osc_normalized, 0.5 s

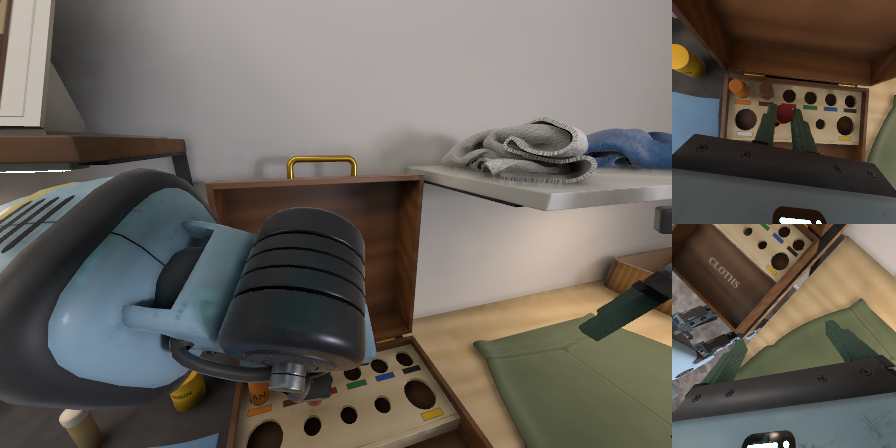R 350 -336 179, 21 40 -89, 88 -47 -1, 110. L 448 -16 137, 50 -2 -87, -2 -100 1, 21. Base. Head -9 20. Camera 237 -14 395, 93 -14 -34, -15 -99 0

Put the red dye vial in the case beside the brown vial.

[0.000, 0.000, 0.000, 0.000, 0.000, 0.000, -1.00, 0.244, -0.102, -0.113, 0.008, -0.001, -0.053, 0.71, 0.000, 0.000, 0.000, 0.000, 0.000]
